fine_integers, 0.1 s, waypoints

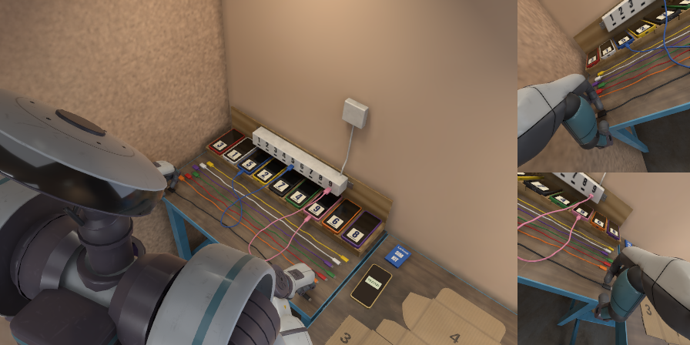R 391 -198 30, 3 -2 -100, 87 -49 4, 15, tips 24 33 133, 26 80 135, 9 55 93. L 575 360 31, 3 0 -100, -99 13 -3, 16, tips 24 -33 133, 26 -83 135, 9 -55 93. Base. Camera -198 -361 1177, 62 29 -72, 41 -91 -1
39050,-19823,3027,26785,15702,232,1452,2392,3259,13313,2586,8048,13530,883,5453,9252,57486,36004,3113,-20505,23474,-380,1571,2379,-3258,13350,2570,-8286,13534,887,-5451,9325,0,0,0

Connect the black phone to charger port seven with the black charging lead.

39005,-20228,2836,26756,15646,264,942,2404,3567,13332,2585,7787,13524,883,5468,9228,57513,36092,2930,-20455,23428,-621,1341,2386,-3334,13335,2594,-7942,13529,887,-5460,9325,30,-49,-2
